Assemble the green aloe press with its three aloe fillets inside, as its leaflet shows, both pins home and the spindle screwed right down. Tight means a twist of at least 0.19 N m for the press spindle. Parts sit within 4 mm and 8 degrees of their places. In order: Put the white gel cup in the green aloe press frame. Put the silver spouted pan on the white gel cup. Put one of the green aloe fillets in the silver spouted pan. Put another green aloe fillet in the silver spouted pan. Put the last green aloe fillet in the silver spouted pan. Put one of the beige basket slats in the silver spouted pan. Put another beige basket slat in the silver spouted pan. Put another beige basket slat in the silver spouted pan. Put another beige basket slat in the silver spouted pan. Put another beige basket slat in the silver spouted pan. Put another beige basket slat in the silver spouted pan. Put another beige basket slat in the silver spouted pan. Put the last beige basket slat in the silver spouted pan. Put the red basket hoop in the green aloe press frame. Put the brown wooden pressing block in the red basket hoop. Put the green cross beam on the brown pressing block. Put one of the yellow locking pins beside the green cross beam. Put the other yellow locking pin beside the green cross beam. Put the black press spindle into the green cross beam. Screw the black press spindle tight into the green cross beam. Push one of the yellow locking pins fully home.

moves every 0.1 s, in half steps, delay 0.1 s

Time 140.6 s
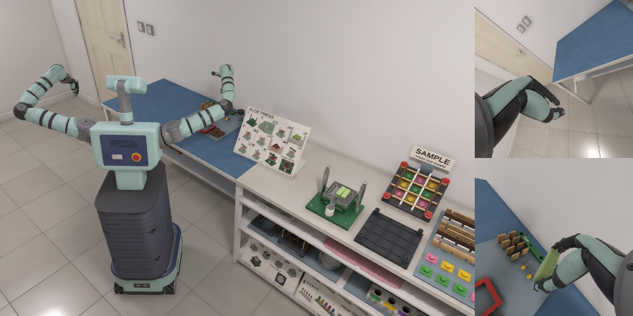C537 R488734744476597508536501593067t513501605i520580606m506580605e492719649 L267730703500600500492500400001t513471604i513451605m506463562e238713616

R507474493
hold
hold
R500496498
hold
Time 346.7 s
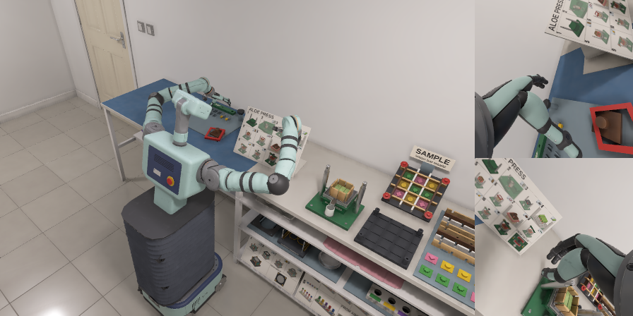C537 R578730577500600500557500582018t513524605i520554605m505554605e548717493 L481757715502599514402505481081t512529592i518393592m504392593e389729684

L481584483507534498500
L481584483506532500500
L479582484506532500500
L479582484507534498500e486542495
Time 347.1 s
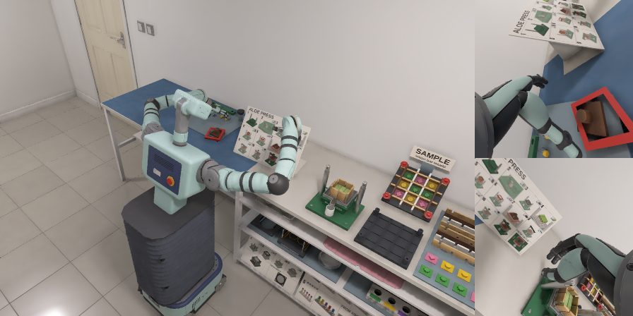C537 R578730577500600500557500582018t513524605i520554605m505554605e548717493 L477776711507598518400506507081t512529592i518393592m504392593e382739683

L481578483506532497500
L485560487504524498500
L490538491503516500500
L494516495501508501500
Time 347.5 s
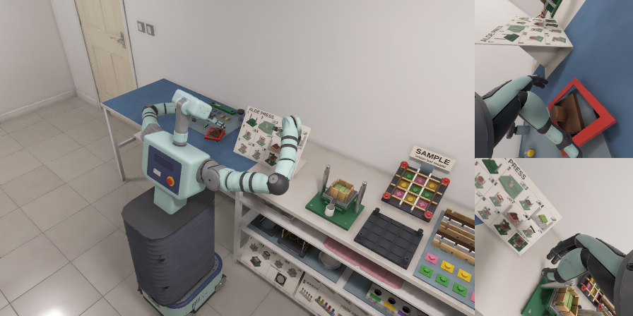C537 R578730577500600499557500582018t513524605i520554605m505554605e548717493 L474793709513597520405507530081t512529592i518393592m504392593e379748682

L497502497
L499498499500500500500
hold
hold
L499506501
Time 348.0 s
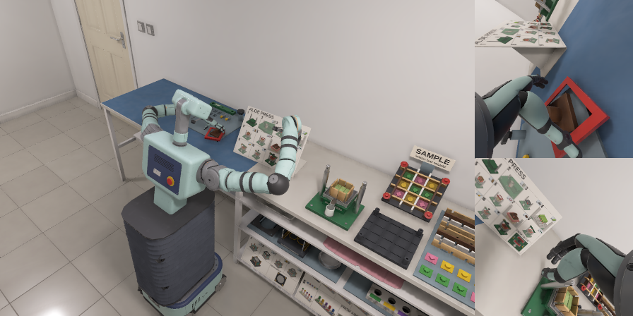C537 R578730577500600499557500582018t513524605i520554605m505554605e548717493 L473796708514597520406507533081t512529592i518393592m504392593e378750682

L500516503499500499500
L502520504
L503522503
L503520503
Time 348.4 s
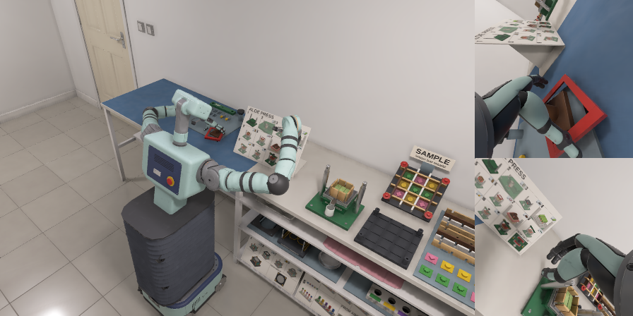C537 R578730577500600499557500582018t513524605i520554605m505554605e548717493 L473799709514597519406507533081t512529592i518393592m504392593e379752682

L500514503
L500506500
hold
hold
